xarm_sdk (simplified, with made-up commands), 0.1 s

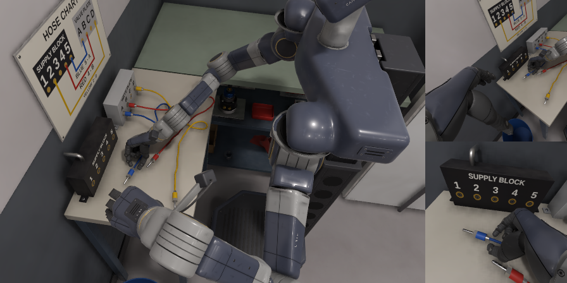R 535 76 14, 10 50 -86, 98 -20 0, 8, tips 16 30 124, 15 63 125, 6 43 74, -10 40 66, -22 39 59. L 376 369 325, 3 -27 -96, -91 40 -14, 96, tips 15 12 123, 21 -106 124, 4 -106 125, -13 -107 122, -28 -104 102. Base. Camera 236 620 909, 4 -61 -79, -99 -13 5
right.set_servo_cartesian([535.2, 75.7, 14.4, 179.8, -30.4, 78.5])
right.set_gripper_position(73)
right.move_thumb(15.9, 29.9, 124.1)
right.move_index(15.4, 62.9, 125.4)
right.move_middle(5.8, 43.3, 74.0)
right.move_ring(-9.9, 40.4, 66.0)
right.move_little(-21.7, 39.5, 59.2)
left.set_servo_cartesian([376.0, 369.1, 324.7, -171.8, -13.8, -115.7])
left.set_gripper_position(850)
left.move_thumb(15.1, 12.0, 123.1)
left.move_index(21.1, -105.7, 124.2)
left.move_middle(4.0, -106.2, 125.3)
left.move_ring(-12.5, -106.9, 121.5)
left.move_little(-28.1, -104.4, 102.2)
base.move(0.0, 0.0, 0.0)

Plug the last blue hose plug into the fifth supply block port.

right.set_servo_cartesian([535.7, 75.1, 11.4, 179.9, -30.2, 78.3])
right.move_thumb(15.3, 29.2, 124.3)
right.move_index(15.4, 63.9, 125.4)
right.move_middle(5.7, 43.4, 74.1)
right.move_ring(-9.9, 39.9, 66.4)
right.move_little(-21.6, 39.5, 59.4)
left.set_servo_cartesian([376.9, 369.3, 324.2, -171.9, -13.8, -115.7])
